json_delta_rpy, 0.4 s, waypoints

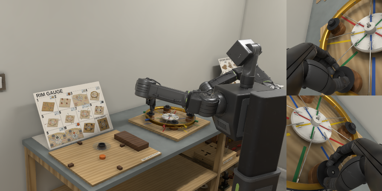R 504 -14 76, -7 -3 -100, 91 41 -7, 20, tips 11 22 104, 21 50 104, 8 58 103, -9 36 47, -18 35 43. L 592 224 91, -5 5 -100, -68 73 7, 20, tips 22 -25 104, 18 -58 105, 5 -56 104, -9 -35 47, -18 -35 43. Base. Camera -1036 1107 787, 85 -43 -31, -43 -90 7

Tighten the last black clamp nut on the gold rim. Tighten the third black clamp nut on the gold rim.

{"right": {"position": {"x": 30.7, "y": 10.5, "z": 26.8}, "rotation": {"roll": 0.9, "pitch": -1.1, "yaw": 13.6}, "grip": 0.43, "thumb": {"thumb_x": 0.3, "thumb_y": -6.9, "thumb_z": 0.0}, "index": {"index_x": -1.9, "index_y": 11.9, "index_z": 0.8}, "middle": {"middle_x": -2.0, "middle_y": 5.5, "middle_z": 1.6}, "ring": {"ring_x": 0.0, "ring_y": -1.0, "ring_z": 4.0}, "little": {"little_x": -0.1, "little_y": -2.2, "little_z": 4.2}}, "left": {"position": {"x": -46.2, "y": -30.6, "z": 11.8}, "rotation": {"roll": -0.9, "pitch": -1.2, "yaw": 16.0}, "grip": 0.41, "thumb": {"thumb_x": -7.6, "thumb_y": 8.6, "thumb_z": 0.1}, "index": {"index_x": 0.9, "index_y": -4.3, "index_z": 0.0}, "middle": {"middle_x": 1.0, "middle_y": -5.9, "middle_z": 0.2}, "ring": {"ring_x": 0.0, "ring_y": 1.0, "ring_z": 6.2}, "little": {"little_x": -0.1, "little_y": 1.3, "little_z": 3.2}}, "base": {"forward": 0.2, "left": -0.6, "turn_left": -0.1}}
